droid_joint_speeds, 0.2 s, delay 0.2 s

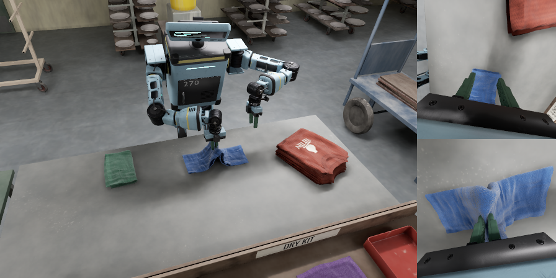R joints 84 11 -78 86 67 -95 70, 471 -5 907, 1 1 -100, -2 100 1, 9. L joints 102 57 -88 126 77 -86 -19, 418 241 993, 18 1 -98, 98 3 18, 49. Torso joints 477. Base. Camera 1590 -373 2004, -72 21 -66, 26 96 3

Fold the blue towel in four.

[0.01, 0.00, 0.01, 0.01, 0.01, -0.02, 0.00, 0.95, 0.00, 0.00, 0.00, 0.00, 0.00, 0.00, 0.00, 0.56, 0.000, 0.000, 0.000, 0.00]
